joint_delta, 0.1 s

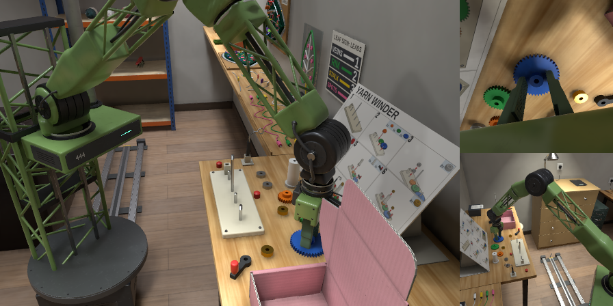R joints 4 50 87 -1 43 -4, 963 -71 11, 0 -1 -100, 0 -100 1, 36. Torso joints 585. Base. Camera 1128 -697 580, -45 75 -48, 86 51 0

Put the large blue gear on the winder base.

R500500500500500500478
